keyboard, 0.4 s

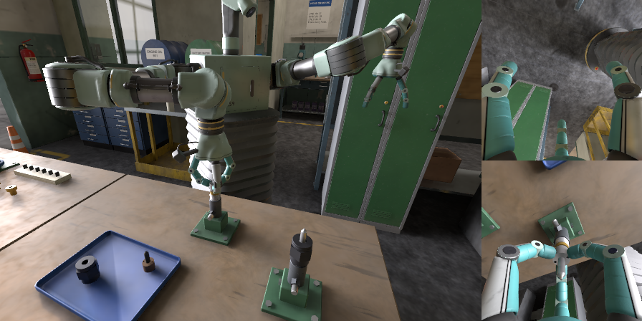R -62 312 503, 2 100 0, -26 0 97, 20, tips 0 -19 131, 15 9 131, -15 8 132. L 526 161 875, 0 100 0, -88 0 -48, 142, tips 0 82 147, 71 -41 147, -71 -41 147. Base. Camera 450, 1 43 91, 100 -1 0

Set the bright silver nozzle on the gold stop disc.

R> d1 f1 w1 thumb 0 -7 3 index 10 5 5 middle -10 6 5
